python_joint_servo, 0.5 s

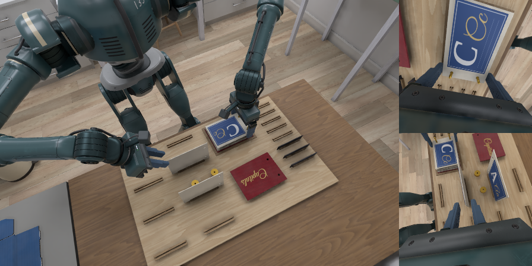R joints 85 56 -88 111 -80 57 -30, 461 -125 131, 15 55 -82, 98 -18 6, 26. L joints 105 35 -124 98 99 -64 136, 472 179 45, 1 1 -100, -98 19 0, 99. Torso joints 387. Base. Camera 750 -141 700, -45 23 -86, 58 81 -8
right.servo_j([1.484, 0.971, -1.529, 1.931, -1.399, 0.994, -0.516])
right.gripper.move(0.026)
left.servo_j([1.840, 0.614, -2.163, 1.716, 1.734, -1.122, 2.379])
left.gripper.move(0.099)
torso.move(0.387)
base.move(0.000, 0.000, 0.000)

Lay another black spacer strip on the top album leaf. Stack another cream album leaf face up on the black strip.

left.servo_j([1.841, 0.614, -2.164, 1.717, 1.735, -1.121, 2.378])
left.gripper.move(0.110)
